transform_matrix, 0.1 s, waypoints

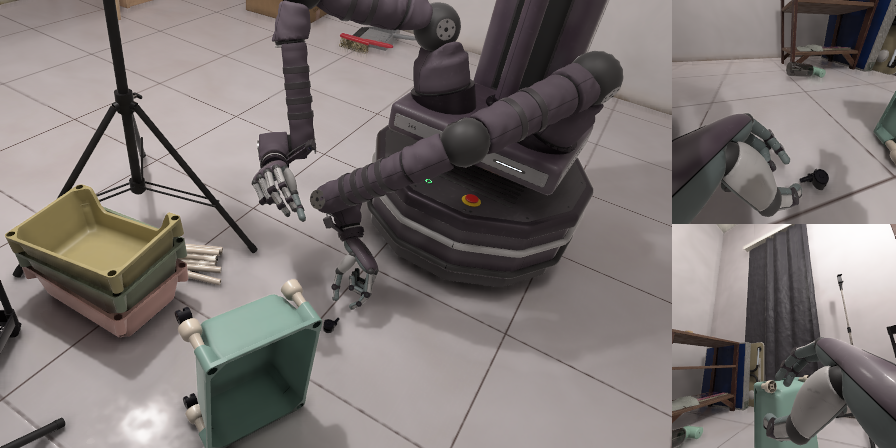R 616 -187 323, 41 83 -39, 70 -1 71, 46, tips 15 11 140, 24 73 140, 6 73 140, -9 32 70, -22 32 62. L 532 -81 56, 58 4 -82, 7 -100 0, 16, tips 15 -19 140, 15 -64 141, 6 -35 80, -9 -32 70, -22 -31 62. Camera 1334 326 1024, -67 -38 -63, -57 82 11
right matrix: -0.586 0.701 0.406 0.616 0.562 -0.009 0.827 -0.187 0.583 0.713 -0.388 0.323; gripper: 0.046; thumb: 0.015 0.011 0.140; index: 0.024 0.073 0.140; middle: 0.006 0.073 0.140; ring: -0.009 0.032 0.070; little: -0.022 0.032 0.062
left matrix: 0.815 0.069 0.576 0.532 0.057 -0.998 0.040 -0.081 0.577 0.000 -0.817 0.056; gripper: 0.016; thumb: 0.015 -0.019 0.140; index: 0.015 -0.064 0.141; middle: 0.006 -0.035 0.080; ring: -0.009 -0.032 0.070; little: -0.022 -0.031 0.062

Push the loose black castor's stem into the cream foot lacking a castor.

right matrix: -0.579 0.705 0.410 0.615 0.564 -0.016 0.825 -0.187 0.589 0.709 -0.388 0.323; thumb: 0.015 0.010 0.140; index: 0.024 0.073 0.141; middle: 0.006 0.072 0.140
left matrix: 0.814 0.069 0.576 0.536 0.057 -0.998 0.039 -0.080 0.577 0.001 -0.816 0.049; gripper: 0.011; thumb: 0.015 -0.025 0.140; index: 0.015 -0.059 0.141; little: -0.022 -0.032 0.061
